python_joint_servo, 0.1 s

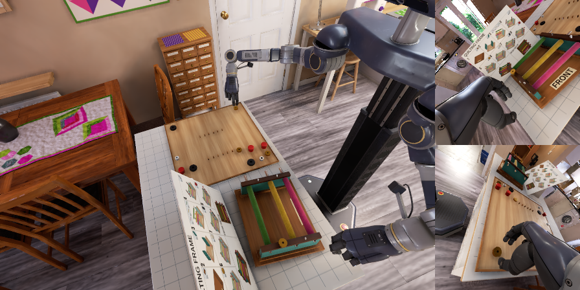R joints 91 68 -80 62 103 -93 -97, 357 -511 926, 0 0 -100, 39 92 0, 37, tips 15 21 124, 24 73 126, 6 73 125, -10 40 66, -22 39 59. L joints 84 45 -48 116 66 -103 -16, 383 360 1052, 0 0 -100, -94 34 0, 32, tips 15 -23 124, 23 -70 125, 6 -70 125, -10 -40 66, -22 -39 60. Torso joints 629. Base. Camera 710 421 1715, -14 -64 -76, -94 33 -10
right.servo_j([1.587, 1.191, -1.401, 1.089, 1.804, -1.618, -1.692])
right.gripper.move(0.037)
right.move_thumb(0.015, 0.021, 0.124)
right.move_index(0.024, 0.073, 0.126)
right.move_middle(0.006, 0.073, 0.125)
right.move_ring(-0.010, 0.040, 0.066)
right.move_little(-0.022, 0.039, 0.059)
left.servo_j([1.470, 0.793, -0.831, 2.021, 1.149, -1.791, -0.285])
left.gripper.move(0.032)
left.move_thumb(0.015, -0.023, 0.124)
left.move_index(0.023, -0.070, 0.125)
left.move_middle(0.006, -0.070, 0.125)
left.move_ring(-0.010, -0.040, 0.066)
left.move_little(-0.022, -0.039, 0.060)
torso.move(0.629)
base.move(0.000, 0.000, 0.000)

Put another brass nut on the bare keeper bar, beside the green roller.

right.servo_j([1.590, 1.190, -1.401, 1.098, 1.802, -1.616, -1.686])
right.move_index(0.024, 0.073, 0.125)
right.move_ring(-0.010, 0.040, 0.065)
right.move_little(-0.021, 0.039, 0.059)
left.move_little(-0.021, -0.039, 0.060)
